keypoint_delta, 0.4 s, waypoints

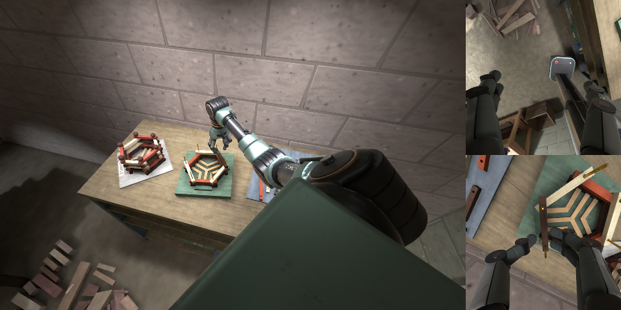R -57 646 577, 1 100 -1, -90 0 -44, 21, tips 0 -19 146, 12 18 147, -12 18 146. L -480 241 -95, 0 100 0, 71 0 71, 126, tips 0 75 145, 12 -74 147, -12 -74 147. Base. Head -45 50. Camera 1683, 0 77 64, 100 0 0

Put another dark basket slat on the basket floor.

R550484487495500494500499507t500500500i500500500m500500500 L500500500500500501500500501 B500500500 E501500
